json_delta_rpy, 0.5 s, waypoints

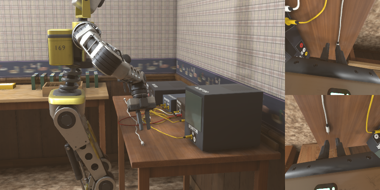R 268 -369 75, 7 -43 -90, 99 13 1, 21. L 314 447 76, 12 29 -95, -98 21 -6, 20. Base. Camera 9 -1716 489, 18 96 -20, 98 -18 -1

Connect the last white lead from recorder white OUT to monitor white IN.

{"right": {"position": {"x": -9.9, "y": 2.2, "z": -13.2}, "rotation": {"roll": 0.0, "pitch": -0.5, "yaw": -9.8}}, "left": {"position": {"x": -13.9, "y": 49.5, "z": -15.0}, "rotation": {"roll": 0.3, "pitch": 1.9, "yaw": 9.4}}, "base": {"forward": 0.1, "left": 0.0, "turn_left": 0.0}}
